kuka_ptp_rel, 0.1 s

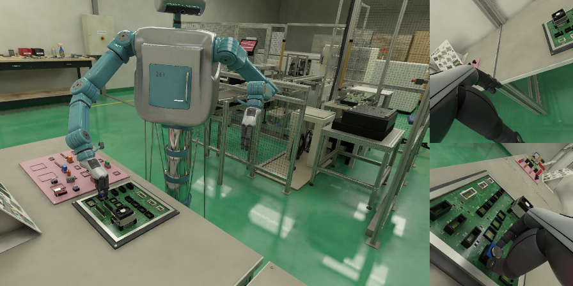R joints 42 27 -69 60 86 -35 -49, 481 -139 32, 1 3 -100, 50 87 3, 11, tips 15 29 124, 15 65 125, 6 45 62. L joints -44 37 33 144 41 -67 14, 257 376 229, 0 0 -100, -100 0 0, 96, tips 15 12 123, 21 -106 124, 4 -106 125. Torso joints 505. Base. Camera 1259 428 622, -91 -16 -38, -20 98 6

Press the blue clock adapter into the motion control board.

R: GRIP(0.0)
